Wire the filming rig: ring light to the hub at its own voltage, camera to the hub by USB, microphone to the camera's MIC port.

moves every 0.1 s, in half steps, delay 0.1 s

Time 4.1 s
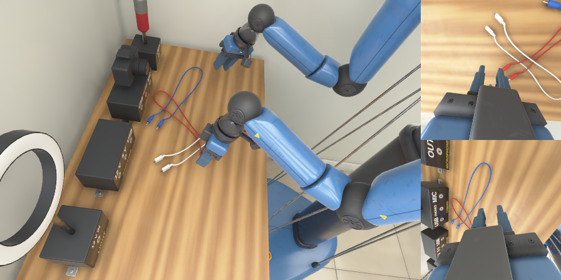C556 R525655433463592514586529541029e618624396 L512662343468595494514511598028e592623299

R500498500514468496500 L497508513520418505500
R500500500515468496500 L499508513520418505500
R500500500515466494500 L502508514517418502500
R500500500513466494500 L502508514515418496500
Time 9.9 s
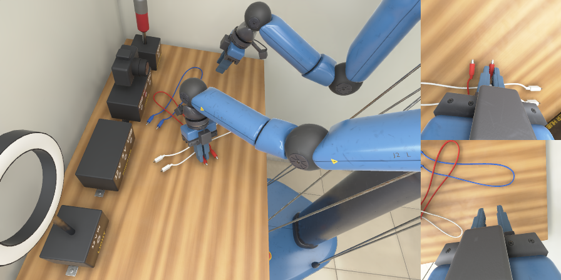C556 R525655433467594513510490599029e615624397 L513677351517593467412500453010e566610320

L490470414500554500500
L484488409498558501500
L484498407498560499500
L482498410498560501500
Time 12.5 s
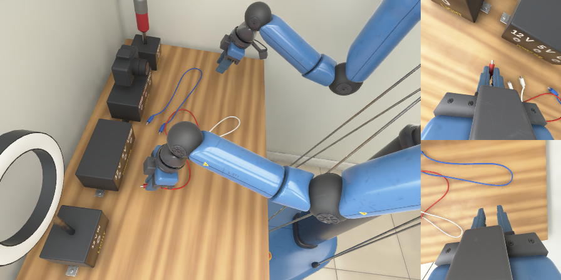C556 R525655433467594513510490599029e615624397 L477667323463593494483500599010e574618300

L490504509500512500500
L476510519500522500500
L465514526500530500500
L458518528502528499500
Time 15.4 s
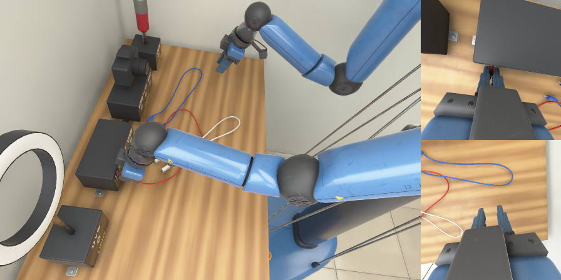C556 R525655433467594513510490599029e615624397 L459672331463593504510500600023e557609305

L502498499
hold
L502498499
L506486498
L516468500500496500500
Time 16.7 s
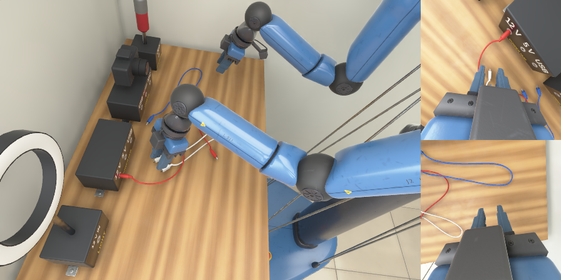C556 R525655433467594513510490599029e615624397 L485662340472594480434497575028e570614312

L575506534504418499500
L574506538506418500500
L574510538504418501500
L574512536502418499500
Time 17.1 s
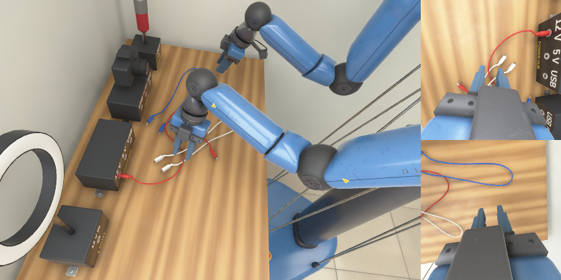C556 R525655433467594513510490599029e615624397 L501664348488595471403495523028e571613317

L572518539501420498500
L568524538499424496500
L558528532498436492500
L545526523498450492500
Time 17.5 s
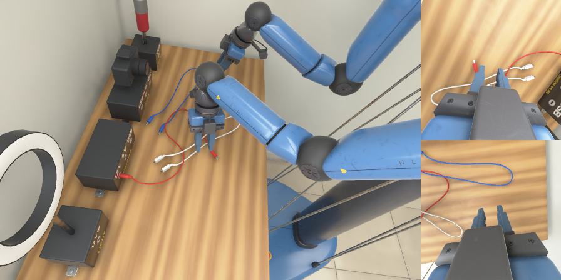C556 R525655433467594513510490599029e615624397 L517669356508595469406497466028e571612321

L527518516498470494500
L512510507499484498500
L505504503502494499500
hold
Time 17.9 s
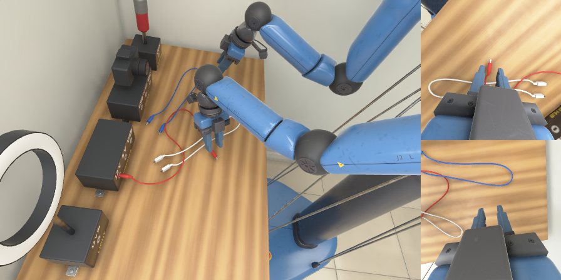C556 R525655433467594513510490599029e615624397 L522672359517594470415499448028e570611322

hold
hold
hold
L500506500
L500516500
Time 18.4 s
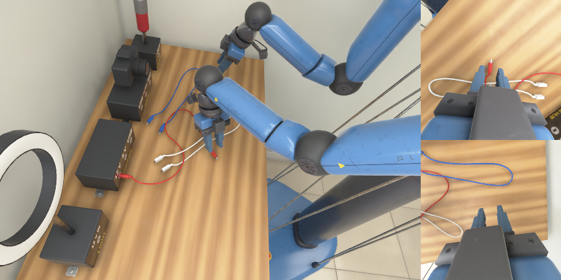C556 R525655433467594513510490599029e615624397 L522672359518594471415500448028e570611322

L500526500
L500532500500498500500
L500528500
L501520502500500500500
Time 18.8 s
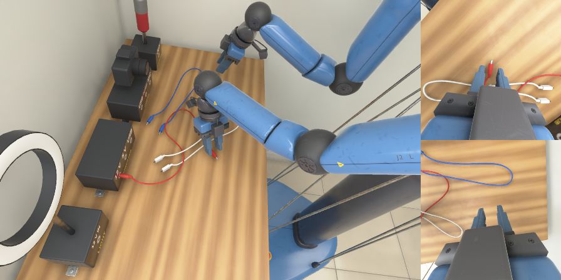C556 R525655433467594513510490599029e615624397 L522678359518594471415500447028e569610323

L501512502
L500506500
hold
hold
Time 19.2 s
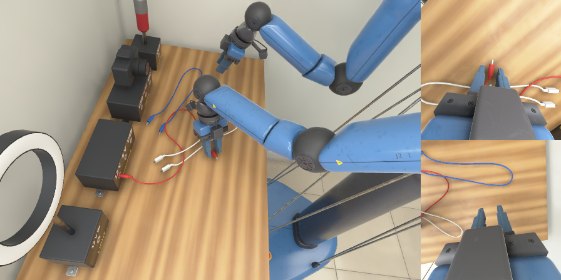C556 R525655433467594513510490599029e615624397 L522681359518594471415500447028e569610323

hold
L500500500500500500472
hold
hold
hold
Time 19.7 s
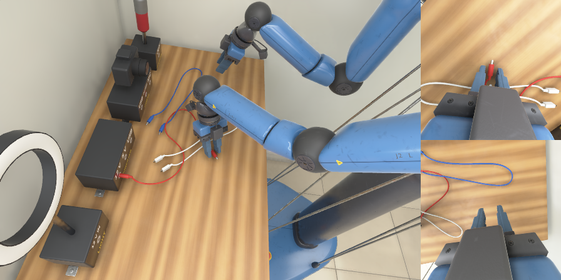C556 R525655433467594513510490599029e615624397 L522681359518594471415500447011e569610323

hold
hold
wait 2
L502488491500504500500
L498474478500510500500
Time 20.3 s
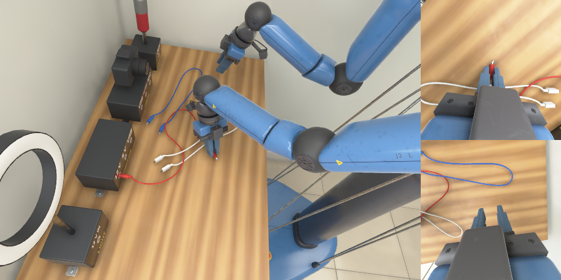C556 R525655433467594513510490599029e615624397 L522680359518594471414500448011e569610322

L493460450500524500500
L486456423500536500500
L480470408498544501500
L476488401498550499500
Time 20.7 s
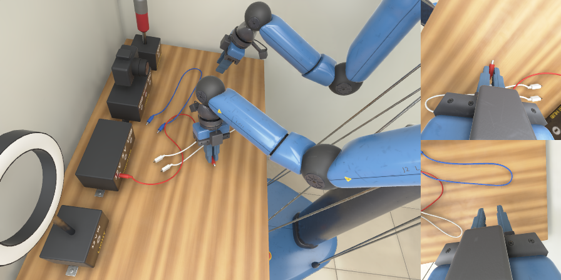C556 R525655433467594513510490599029e615624397 L519672344509594468404500471011e576616313

L473496399498552499500
L471496400498552501500
L474496401498552501500
L474496401500552500500
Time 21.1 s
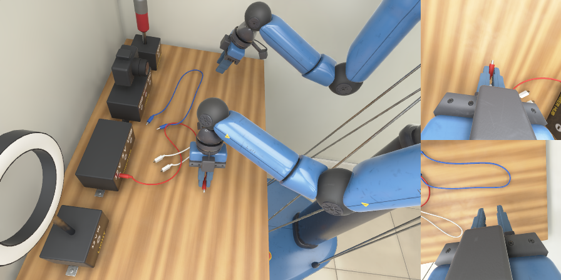C556 R525655433467594513510490599029e615624397 L513671323497594466400500510011e584621302

L474496401500552500500
L472496404499552502500
L466496410499552502500
L459496416500554500500
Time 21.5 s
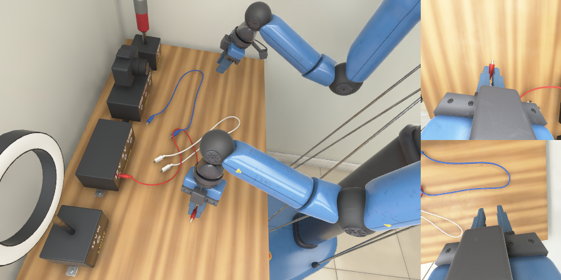C556 R525655433467594513510490599029e615624397 L506670302484594470412500547011e591623294

L453494424500556500500
L445494432498556501500
L435492443498556501500
L429492452498556501500
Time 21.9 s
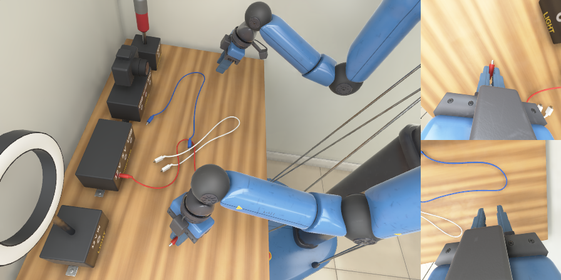C556 R525655433467594513510490599029e615624397 L494669286473594479439500579011e589623291

L422490465500556500500
L421490473500554500500
L431492483501544502500
L446494490501534502500
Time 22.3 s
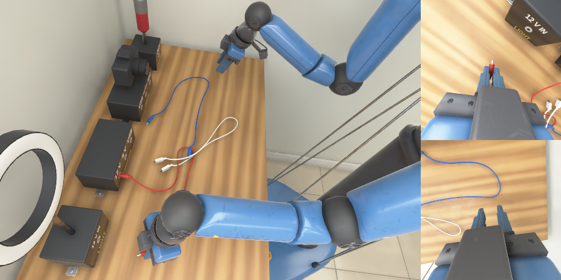C556 R525655433467594513510490599029e615624397 L478668280467594491473500596011e577620288

L465494495498522501500
L485496498498510501500
L498498499500504500500
L500498500
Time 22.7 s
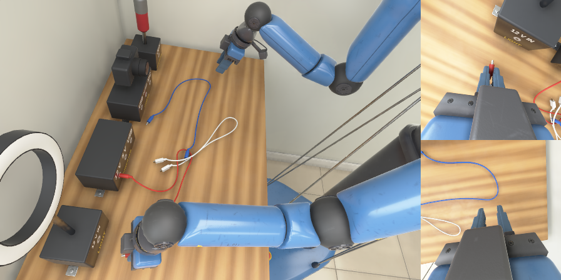C556 R525655433467594513510490599029e615624397 L473667279466594494484500599011e572618288

hold
hold
hold
L497502503500504500500
L490504509500510500500
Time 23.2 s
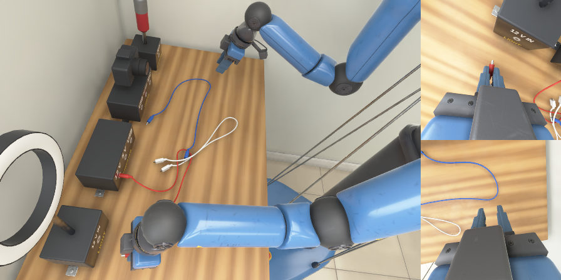C556 R525655433467594513510490599029e615624397 L473667279466594495485500599011e572618288

L476508519500522500500
L465514526500530500500
L458520528500528500500
L455520526501520502500
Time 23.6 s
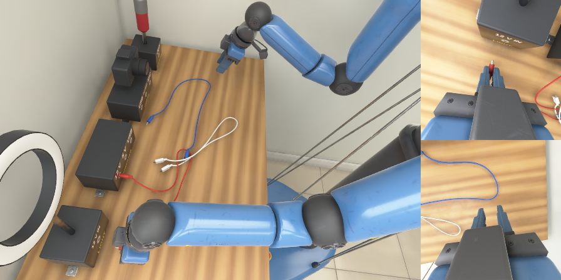C556 R525655433467594513510490599029e615624397 L466670285466594501504500600011e565615288

L460514519501512502500
L468506511500506500500
L474500505
L480498501
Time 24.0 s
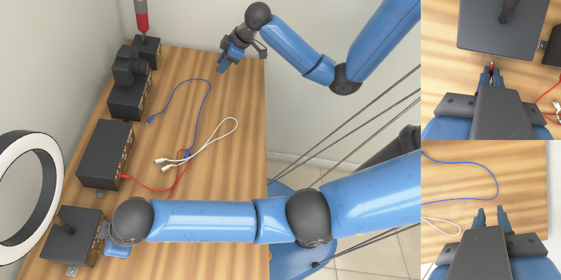C556 R525655433467594513510490599029e615624397 L458672287466594503510500600011e558611288

L482498501501500502500
L482498501
L478496502501500504500
L474498503
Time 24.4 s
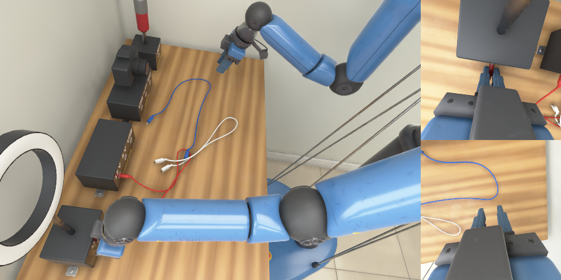C556 R525654433467594513510490599029e615624397 L455672287466594504510500600011e554609288

L472496503500500506500
L474496503
hold
hold
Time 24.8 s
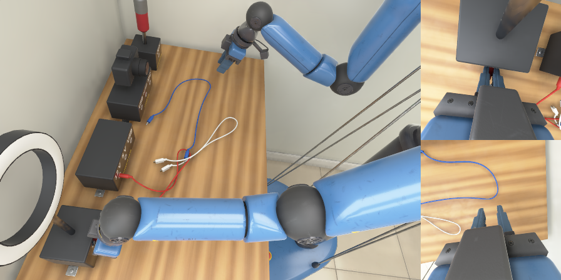C556 R526654432467593513510490599029e615624397 L454672288467594503510500600011e552607288

hold
L484498500
L490498501502500506500
L496498501501500504500
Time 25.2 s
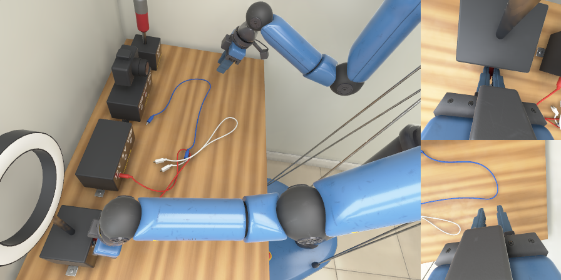C556 R525654433467594513510490599029e615624397 L454672288466594503510500600011e553608288

L502500501501500502500
L502500501
L502500501500500500500
hold
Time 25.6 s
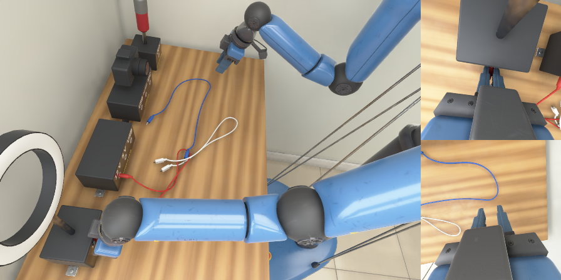C556 R525655433467594513510490599029e615624397 L454672288466594503510500600011e554609288

hold
R500500500500500500495 L502500501500500500513
hold
hold
hold
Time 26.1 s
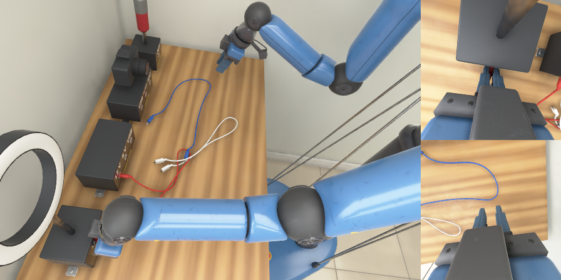C556 R525655433467594513510490599024e615624397 L455672288466594503509500600016e554609288

hold
hold
L502496499
R495502495500496500500 L506484498
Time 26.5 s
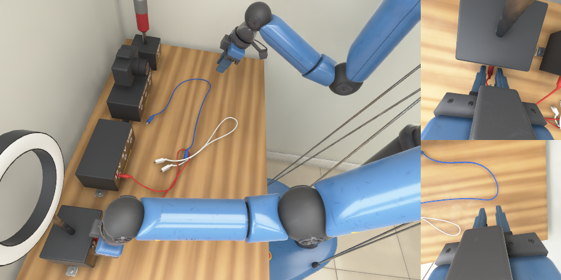C556 R525655433467594513510490599024e615624397 L455672288466594503509500600024e555609288

R485506490500490500500 L511470501
R470510479498482501500 L524452521499496498500
R457514470498474499500 L535442545499492498500
R451518465498470499500 L535466576501486496500
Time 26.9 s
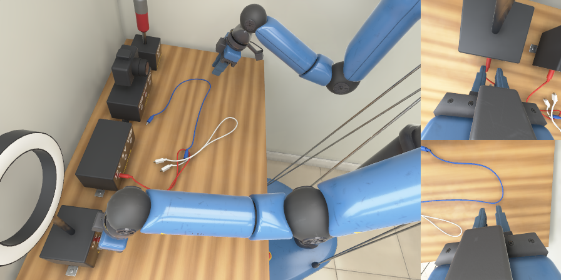C556 R519657428466594508497491600024e611624398 L460663292466594502507500600024e560612290

R449520464496470499500 L530494600501480496500
R447518464496470499500 L527508611499478496500
R447518464498470499500 L528510613500478494500
R449518462498470499500 L527510611500478494500
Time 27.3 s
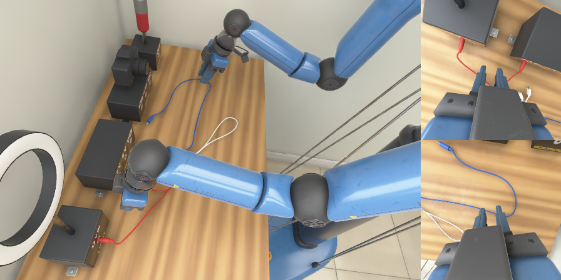C556 R507661420467594498474493596024e602623401 L466663315470595497490500600024e562613299

R451518463496470499500 L527512609501480496500
R451518463496470499500 L528520606501480496500
R451518463498470499500 L527526601503480495500
R451518463497470497500 L521530581503484497500
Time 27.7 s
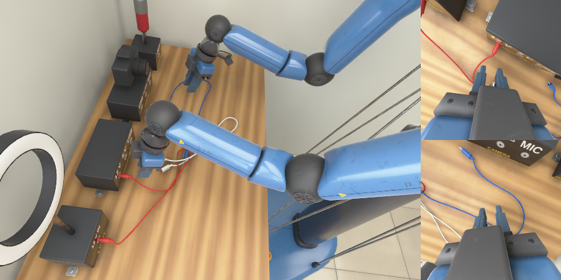C556 R496666412470595488453496588024e591621402 L472667338474596493475500597024e560610310

R449518464497470497500 L515532558501490498500
R449516464498470499500 L509524535501494498500
R453516463499470498500 L504510515502496499500
R456516466499472498500 L501502504
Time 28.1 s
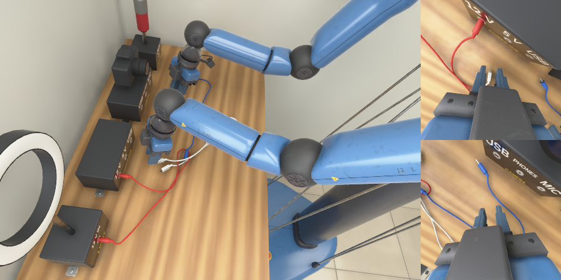C556 R485670404476595480434499575024e578616403 L474672347476597492469500595024e559608314

R461512471499476498500
R475508482498484499500
R487504491498490501500
R495502497500496500500
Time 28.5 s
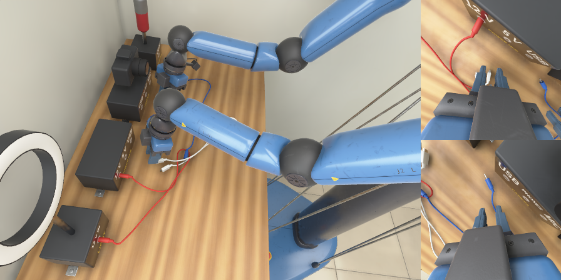C556 R479672400480595476424500565024e570612403 L474672347476597492469500595024e559608314

L502500499
L502500499
hold
L500500500
R498506501 L500506500
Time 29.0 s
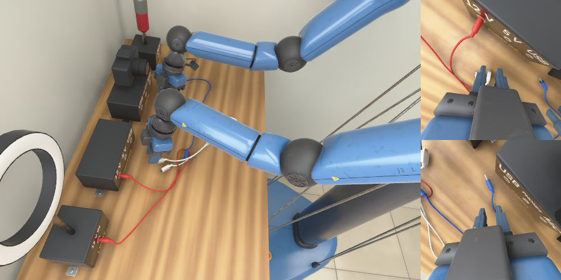C556 R479672400480595477424500565024e569612403 L475672347475597492469500595024e559608314

R494516500502498499500 L502516501
R490526501 L502526501
R490534501501498498500 L502532499
R492530500 L502528499
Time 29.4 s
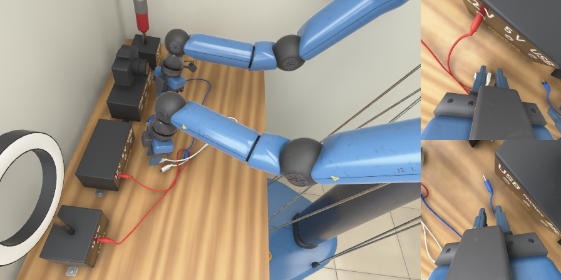C556 R477677400481595477423500564024e566610403 L475677348476597492469500595024e559608314

R496522501 L502522499500498500500
R500512500 L500512500
R502504499 L500504500
hold
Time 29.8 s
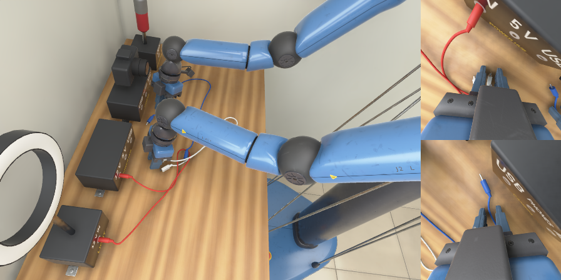C556 R476681400482596477423500564024e565609403 L475681347476597492468500595024e558607315

hold
R500500500
hold
R500500500500500500477 L500500500500500500476
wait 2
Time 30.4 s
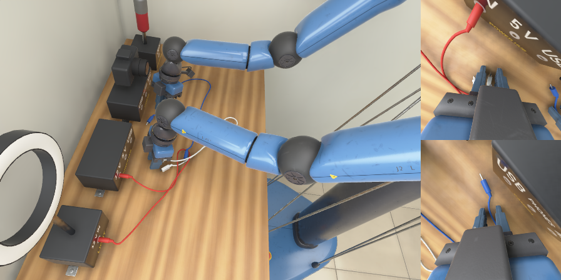C556 R476681400481596477423500564024e565609403 L475681347476597492468500595024e558607315

hold
hold
hold
hold
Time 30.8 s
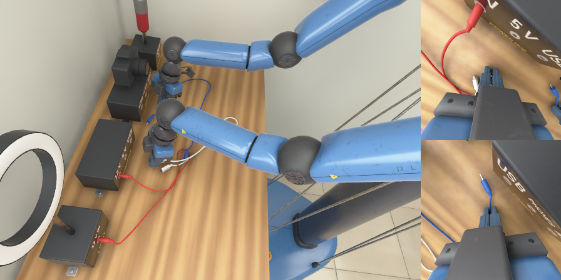C556 R476681400482596477423500564003e565609403 L475681347476597492468500595008e558607315

hold
R503496505 L503484503502500501500
R509492510 L505466511507502502500
R520490522500504500500 L512448530520502507500
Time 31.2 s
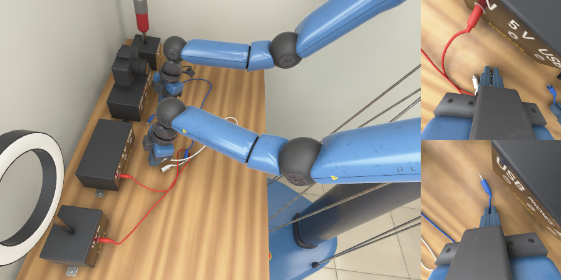C556 R477681401481596477423500564003e566610404 L475678349475597495469497595008e560609314

R533494533500508500500 L520436551536502511500
R539496537500510500500 L528448565547504514500
R539496537500512500500 L532466572554504517500
R537498540500512500500 L533478576558504518500
